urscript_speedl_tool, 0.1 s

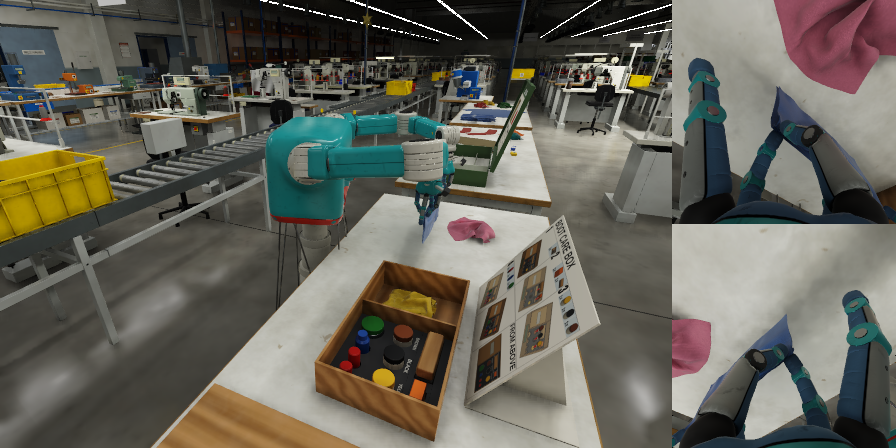R 300 470 1059, 0 100 0, -90 0 44, 0, tips 0 -4 124, 75 0 122, 0 10 124, -76 0 122. L 403 470 1272, 0 100 1, 90 0 -44, 0, tips 0 3 124, 84 0 118, 0 -10 124, -75 0 122. Base. Camera 616, 0 43 90, 100 1 0

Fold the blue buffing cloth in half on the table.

speedl(in_tool([0.001, 0.015, 0.023, -0.01, 0.00, -0.04]), a=5) # right
rq_move(255) # right
set_thumb([0.000, 0.000, 0.000]) # right
set_index([0.000, 0.000, 0.000]) # right
set_middle([0.000, 0.000, 0.000]) # right
set_ring([0.000, 0.000, 0.000]) # right
speedl(in_tool([0.000, -0.011, 0.030, 0.00, 0.00, 0.00]), a=5) # left
rq_move(255) # left
set_thumb([0.000, 0.000, 0.000]) # left
set_index([0.000, 0.000, 0.000]) # left
set_middle([0.000, 0.000, 0.000]) # left
set_ring([0.000, 0.000, 0.000]) # left
set_base([0.000, 0.000, 0.00])
